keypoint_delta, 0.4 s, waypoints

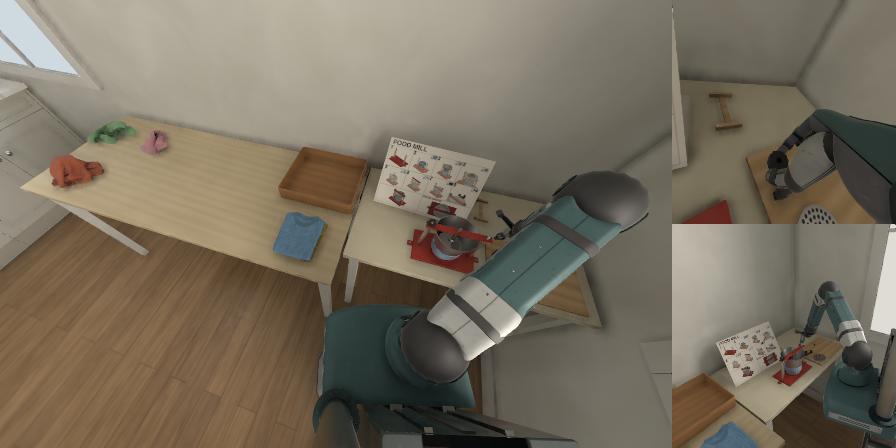R 652 757 447, -9 97 25, 95 0 32, 15, tips 15 25 124, 15 65 126, 6 44 63. Base. Head 2 56. Camera 863, 0 83 55, 100 0 0

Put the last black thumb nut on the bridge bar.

R459417483516501506489501496t501512497i502489497m500500500 B500500500 E500500
